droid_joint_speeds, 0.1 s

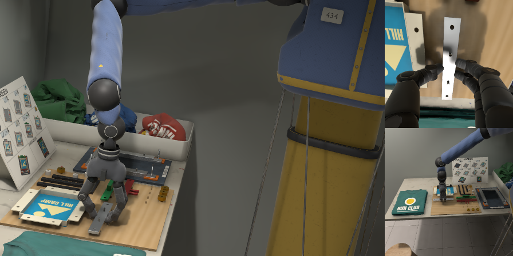R joints 53 66 -87 98 -61 -18 9, 589 -522 31, 0 0 -100, -31 95 0, 24, tips 0 -23 175, 15 23 177, -15 23 177. Torso joints 944. Camera 2032 233 803, -90 -33 -28, -38 91 15

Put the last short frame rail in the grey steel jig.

[0.08, 0.14, 0.08, 0.19, -0.16, 0.13, 0.08, 0.94, 0.000, 0.000, 0.000, 0.000, 0.000, 0.000, 0.000, 0.000, 0.000, 0.000]
